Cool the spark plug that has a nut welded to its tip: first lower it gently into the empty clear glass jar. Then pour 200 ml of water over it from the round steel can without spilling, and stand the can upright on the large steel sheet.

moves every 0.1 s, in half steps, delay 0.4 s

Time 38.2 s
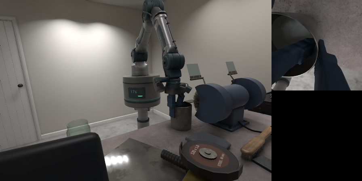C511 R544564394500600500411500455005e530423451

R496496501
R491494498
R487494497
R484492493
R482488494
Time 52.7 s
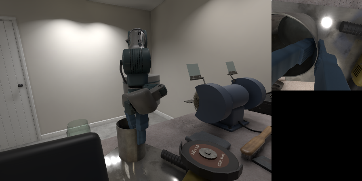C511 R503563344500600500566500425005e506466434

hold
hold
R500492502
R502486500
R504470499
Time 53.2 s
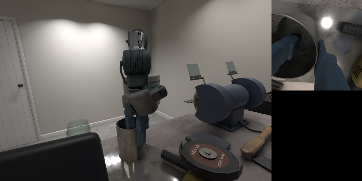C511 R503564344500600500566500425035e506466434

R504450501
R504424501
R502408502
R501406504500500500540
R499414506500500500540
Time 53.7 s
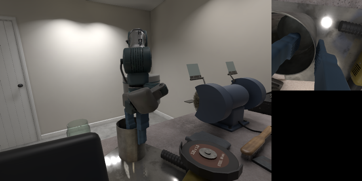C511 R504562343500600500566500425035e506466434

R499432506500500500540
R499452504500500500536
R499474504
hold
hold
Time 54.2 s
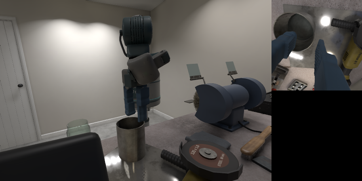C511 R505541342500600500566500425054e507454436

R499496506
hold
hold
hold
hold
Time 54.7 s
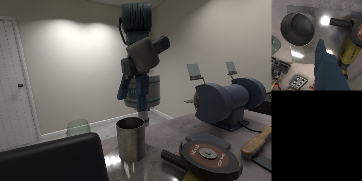C511 R505535342500600500566500425090e507452436

hold
R495498507
hold
R495496507
hold
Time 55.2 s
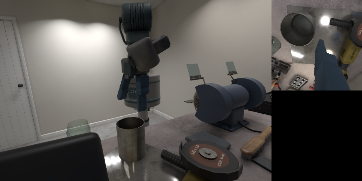C511 R505535342500600500566500425090e507452436

hold
hold
hold
hold
hold
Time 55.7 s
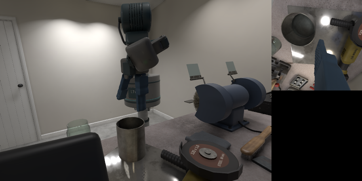C511 R504535342500600500566500425090e507451437

hold
hold
hold
hold
hold
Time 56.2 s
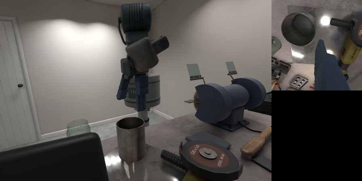C511 R504535342500600500566500425090e507451437

hold
hold
hold
hold
hold
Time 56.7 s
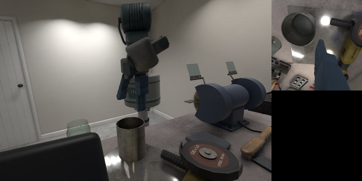C511 R504535342500600500566500425090e507451437

hold
hold
hold
hold
hold
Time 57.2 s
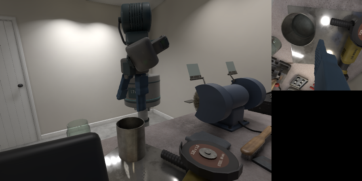C511 R504535342500600500566500425090e507451437

done
